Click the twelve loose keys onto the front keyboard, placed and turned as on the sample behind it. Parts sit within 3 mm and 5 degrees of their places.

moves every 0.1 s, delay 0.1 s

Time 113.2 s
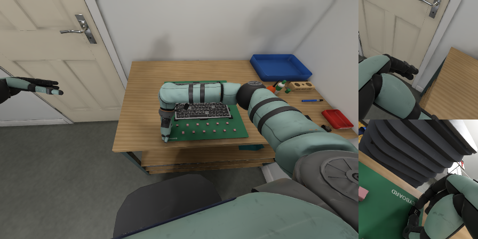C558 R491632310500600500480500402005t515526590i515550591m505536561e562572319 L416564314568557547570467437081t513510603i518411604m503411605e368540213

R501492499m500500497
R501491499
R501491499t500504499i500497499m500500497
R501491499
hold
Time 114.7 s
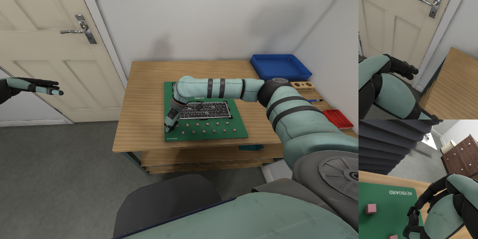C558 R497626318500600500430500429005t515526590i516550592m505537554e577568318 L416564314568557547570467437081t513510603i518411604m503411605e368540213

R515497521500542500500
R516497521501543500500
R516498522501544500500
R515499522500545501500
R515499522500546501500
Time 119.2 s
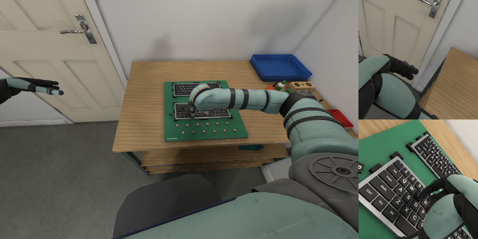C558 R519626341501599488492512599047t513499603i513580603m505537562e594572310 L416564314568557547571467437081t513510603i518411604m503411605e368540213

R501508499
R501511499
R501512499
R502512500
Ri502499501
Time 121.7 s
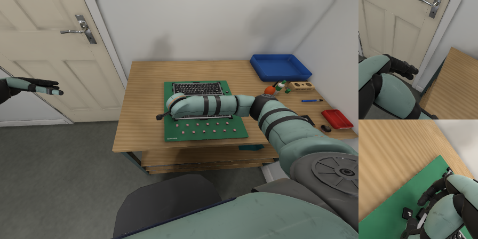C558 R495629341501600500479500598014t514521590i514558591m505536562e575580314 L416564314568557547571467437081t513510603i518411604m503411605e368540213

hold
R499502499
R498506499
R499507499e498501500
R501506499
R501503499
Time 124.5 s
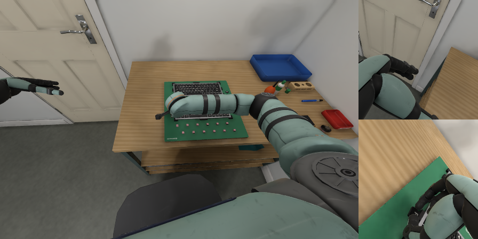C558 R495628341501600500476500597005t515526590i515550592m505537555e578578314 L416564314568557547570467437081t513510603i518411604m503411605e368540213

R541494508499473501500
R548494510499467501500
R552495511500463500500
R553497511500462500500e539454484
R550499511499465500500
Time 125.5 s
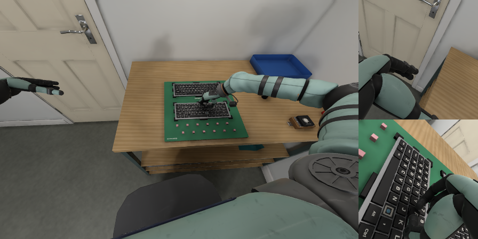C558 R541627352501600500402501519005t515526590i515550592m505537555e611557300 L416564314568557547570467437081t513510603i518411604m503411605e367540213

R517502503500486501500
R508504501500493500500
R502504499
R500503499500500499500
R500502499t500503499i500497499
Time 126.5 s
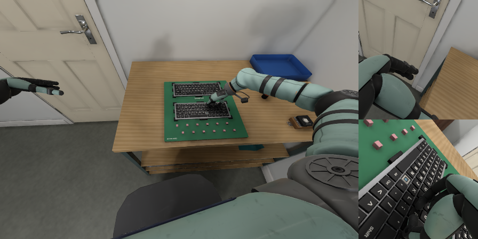C558 R550630354500600500400500497006t515525590i515550591m505537555e610562300 L416564314568557547571467437081t513510603i518411604m503411605e367540213

R500499499t500495500i499508500m500500502
Ri498508500m500500505
Ri498508500m500500505
Rm500500505
R500498499t499495500i499509500
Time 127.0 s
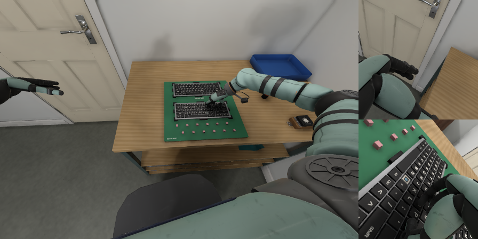C558 R550631354500600500400500497015t514520590i514558591m505536559e610562300 L416564314568557547571467437081t513510603i518411604m503411605e367540214

R500495499t497489501i498514500m500500502
R502491499500500499500t498485506i498519504
R506488500500500497500t499484511i499515511
R510487500501500496500t500488511i500506511
R513487500501500495500i501501508
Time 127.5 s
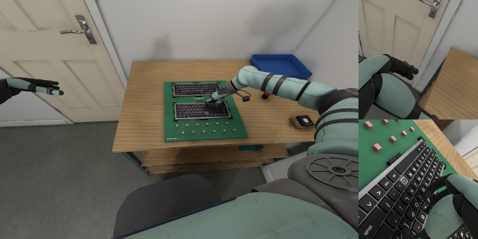C558 R551628354502600500400502497039t513506596i512579596m505536562e611559300 L416564314568557547571467437081t513510603i518411604m503411605e367540213

R514489500500500494500t500497502
R512491500500500494500
R509494499500500496500
R505497499
hold
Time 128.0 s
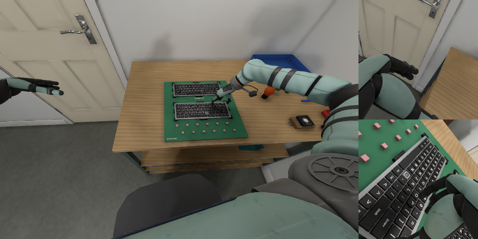C558 R558623355512599501401512497047t512499603i513580604m505536562e613554299 L416564314568557547571467437081t513510603i518411604m503411605e367540213

hold
R505502499
R509506499
R507507499
R503506499
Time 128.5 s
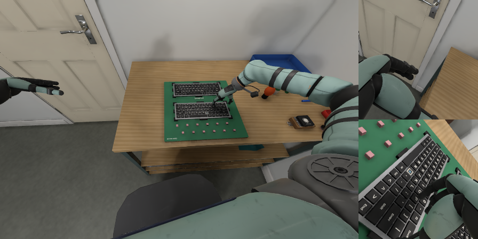C558 R560625355512599501401512497047t512499602i513580604m505536562e613555298 L416564314568557547571467437081t513510603i518411604m503411605e367540213

R501506499
R500508498500500499500
R500511499
R501513499
R502513499
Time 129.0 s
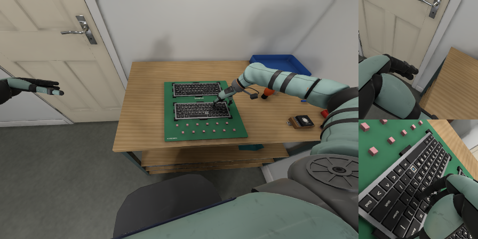C558 R561627356510599501401511497046t512499602i512579603m505536562e613557300 L416564314568557547571467437081t513510603i518411604m503411605e367540215

Ri501502500
hold
Ri501503500
R502510500t500502498i501499497
R502501499t500507493i501493490
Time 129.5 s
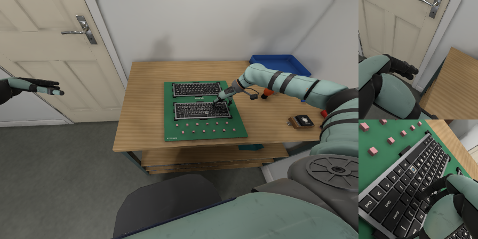C558 R561627356509600501400509497046t513499602i512579602m505536562e613558300 L416564315568557547570467437081t513510603i518411604m503411605e367541215

R503490501500501496500t500512488i501488490
R506483508505508500500t500512490i501488492
R510485513509515503500t501510494i501489497
R513490519512521505500t501509498i501490499e509491490
R516494525513526507500t501505499i501495500
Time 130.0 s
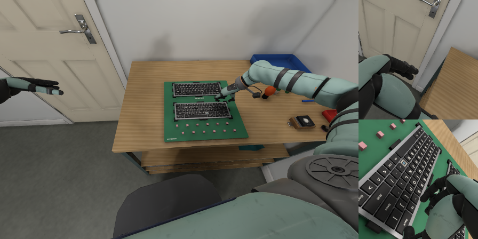C558 R563623358509599506401508510026t513512591i513565592m505536562e616554295 L416564314568557546571467437081t513510603i518411604m503411605e367540213

R518499530509529507500i500495500
R518504533504530507500
R518507534498530506500i500498500
R517510531493528505500t500502500
R514513526490525504500t500504500
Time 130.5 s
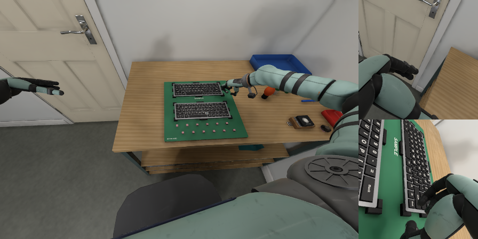C558 R572624376503599513420494560017t514517590i514557592m505536562e616554295 L416564314568557547571467437081t513510603i518411604m503411605e367540214

R511513520491520503500t500501500i500499500
R506507511495511501500t500502499i500497499m500500499
R502501503t500501500i500500499m500500501
R501499499500501500500i500499500m500500501
R500499499t501501501i500502501m500500501
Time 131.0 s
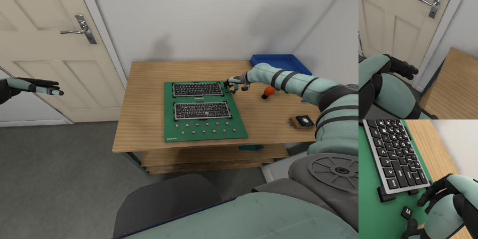C558 R577629384500600500440500580013t514520590i514556591m505536562e610558301 L416564314568557547571467437081t513510603i518411604m503411605e367540213

hold
R499499499i500501500
R498502498
R497505497
R498506497
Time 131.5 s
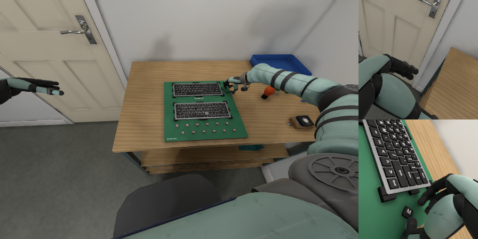C558 R577630384500600500441500581013t515521591i514557592m505536563e610558301 L416564314568557547571467437081t513510603i518411604m503411605e367540213

R499506498
R500503499
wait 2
Rt500503499i500497500
Rt500505499i500495500
hold
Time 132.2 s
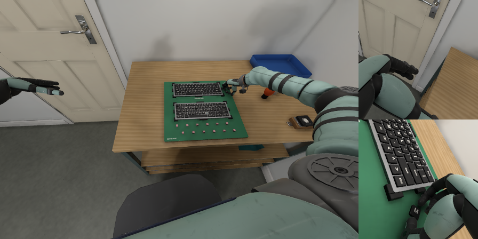C558 R576633384500600500441500581011t515522591i514556591m505536563e609560302 L416564314568557547571467437081t513510603i518411604m503411605e367540213

Rt500503500i501495500
Ri501495500
Rt500501500i501495500
Rt500498500i500499500
Rt500500499i500498499m500500499
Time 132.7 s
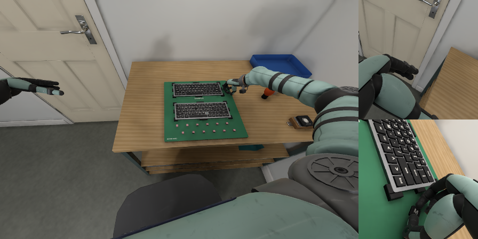C558 R576633384500600500441500581005t515526590i515551592m505536563e609560302 L416564314568557547571467437081t513510603i518411604m503411605e367540213

Rt500502499i500498498m500500497
R500496499
R500494499t500504499i500497499m500500497
R500492499i500496499m500500497
R499491499
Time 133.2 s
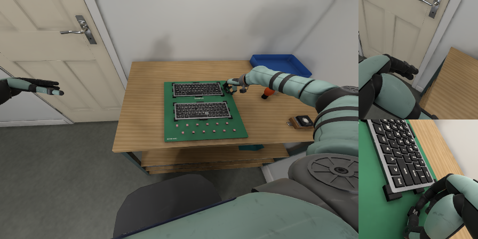C558 R576632384500600500441500581005t515526590i515550591m505536560e609559301 L416564314568557547571467437081t513510603i518411604m503411605e367540213

R499490499i501496498m500500497
R500490499
Ri501496498m500500497
R500497499
hold
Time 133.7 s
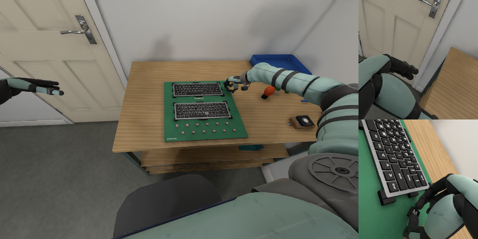C558 R576628384500600500441500581005t514526590i515549591m505537556e610557301 L416564314568557547571467437081t513510603i518411604m503411605e367540213

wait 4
R499498499
hold
hold
hold
R492496489503504499500e505486498
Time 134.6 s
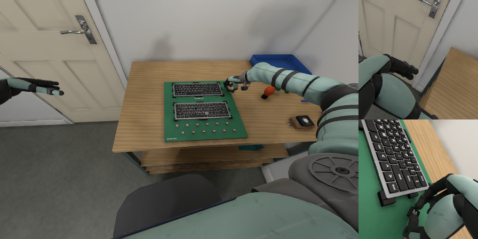C558 R576628384500600500441500581005t514526590i516549591m505537554e610557301 L416564314568557547571467437081t513510603i518411604m503411605e367540213

R484494479506509499500
R480494474507510500500
R477495472508510501500e512498486
R475496470508511502500e513514483
R472496466507514503500
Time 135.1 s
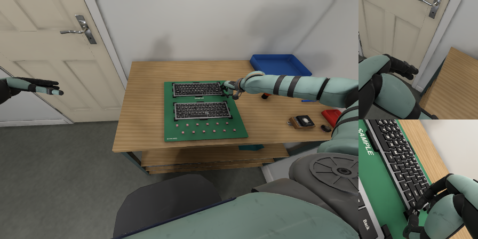C558 R566626372502599512455490589005t514526590i516549591m505537554e616550296 L416564314568557547570467437081t513510603i518411604m503411605e368540213

R467496463504516504500
R465498463498517504500
R467502464492516503500
R470505467490515502500
R474505473490512501500
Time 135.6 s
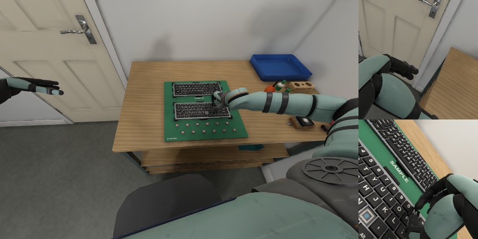C558 R548626352500600509483491598005t514526590i516549591m505537554e617560293 L416564314568557547571467437081t513510603i518411604m503411605e367540214

R482504480493509500500
R489503486496506499500t501505498m500501500
R495503492
R499504497
R501504500
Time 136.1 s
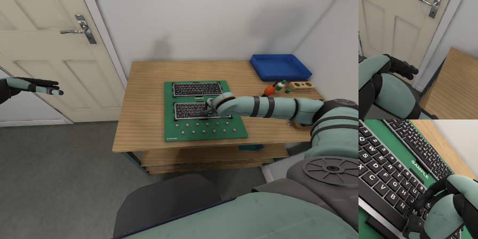C558 R541629344500600500496500600005t515526590i516549591m505537554e611567297 L416564314568557547571467437081t513510603i518411604m503411605e367540214

R501503500t500503499i500498499
Rt500501500i500499500
Rt500499500i500501500
Rt500498500i500502500
Rt500497500i500503500
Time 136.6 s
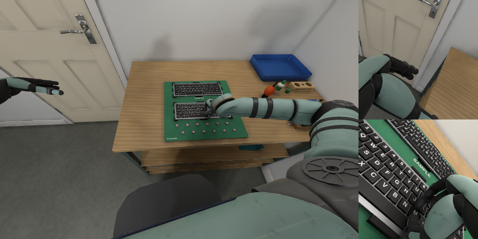C558 R541630344500600500496500600006t515525591i515550592m505537554e611568297 L416564314568557547571467437081t513510603i518411604m503411605e367540214

Rt500496500i500503500
Rt499495500i499507500m500499502
Rt500498500i499508500m500499504
Rt499499500i498507500m500499506
Ri499505500m500500505
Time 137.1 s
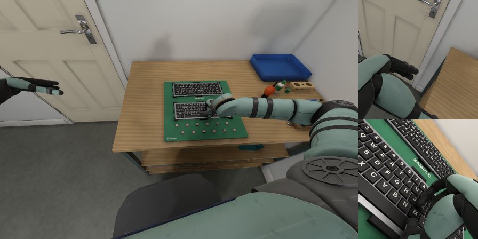C558 R541630344500600500496500600014t514521591i515557591m505536557e611568297 L416564314568557547571467437081t513510603i518411604m503411605e367540214

R500498499t499496500i498507500m500500504
R500495499t499491500i498513499
R500491498t499486503i499514503
R501488494498500500500t499484509i499514510
R501487489496500500500t499485512i500508512
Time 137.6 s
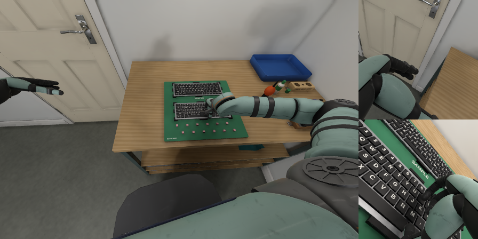C558 R541628344500600499496501600031t513511592i512572593m505536562e611567297 L416564314568557547571467437081t513510603i518411604m503411605e367540213

R501488486494500500500i500505509
R501489486493500500500t500495504
R501491487494500500500
R501494489496500500500
hold
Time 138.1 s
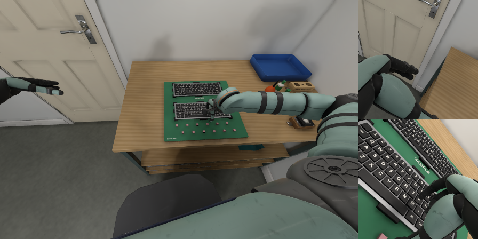C558 R541623337500599489496511599047t513499603i512580604m505536562e613562297 L416564314568557547571467437081t513510603i518411604m503411605e367540214

hold
R500499499
hold
R500500497
R500503493e499499501
R500505491e499501500
R501506494
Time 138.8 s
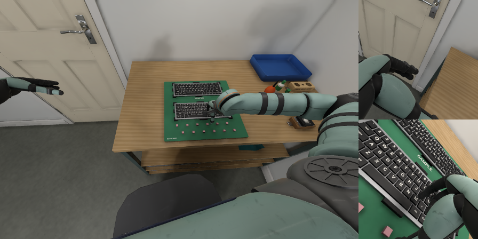C558 R541624334501599488496512599047t513498603i512580604m505536562e613561297 L416564314568557547571467437081t513510603i518411604m503411605e367540214

R501507497
R500507499
R500508499
R501511499i501500500
R501512499i502500500
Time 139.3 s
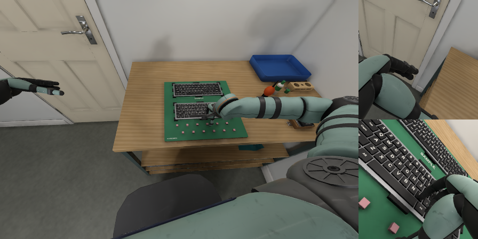C558 R541627334500600490496510599047t513498603i511580604m505536562e613564298 L416564314568557547571467437081t513510603i518411604m503411605e368540215

hold
R502511499
Ri503500501
hold
R502507499t500497502i504504503
R502497499t500494502i504508502
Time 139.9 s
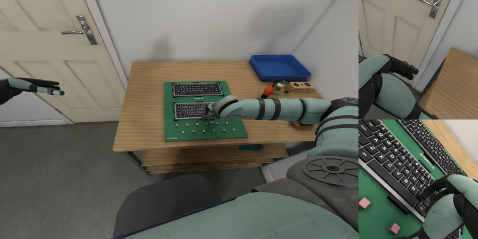C558 R541627335500600493496507600047t513498603i511580603m505536562e613565298 L416564315568557547570467437081t513510603i518411604m503411605e368541215

R502486501497499499500i504509500
R503472508505495500500t500497500i502504499
R505464511513491501500i499500500
R508465513518488502500i498499501
R509471515521486503500i498499501
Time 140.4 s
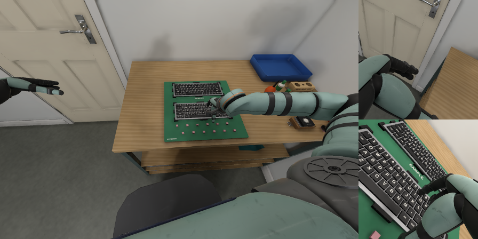C558 R542617336501600500489500599057t513492604i515588604m505536562e616557294 L416564314568557546571467437081t513510603i518411604m503411605e367540213

R508483515519488504500
R506493513515491504500i499499500
R503498507508495502500
hold
hold
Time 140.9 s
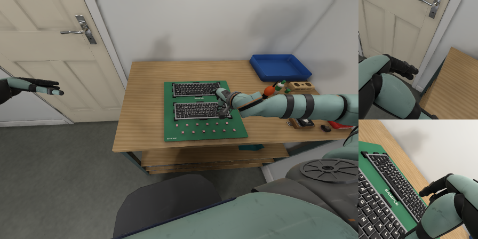C558 R545609345492595529471470591056t513492604i513586605m505536562e622551287 L416564314568557547571467437081t513510603i518411604m503411605e367540214

hold
hold
hold
hold
hold
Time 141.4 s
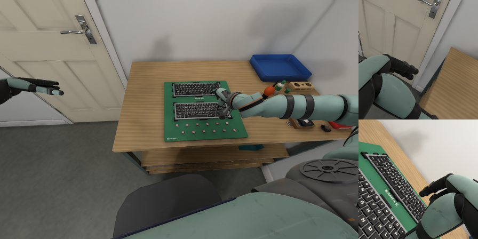C558 R545609345492595529471470591056t513492604i513586605m505536562e623551286 L416564314568557547571467437081t513510603i518411604m503411605e367540214

hold
hold
hold
hold
hold
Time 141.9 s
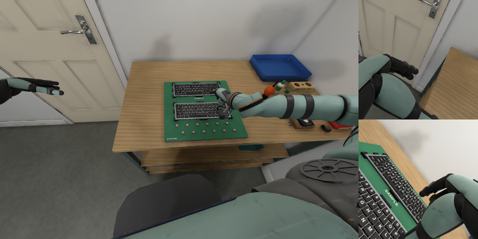C558 R545609345492595529471470591056t513492604i513586605m505536562e623551286 L416564314568557547571467437081t513510603i518411604m503411605e367540214

done
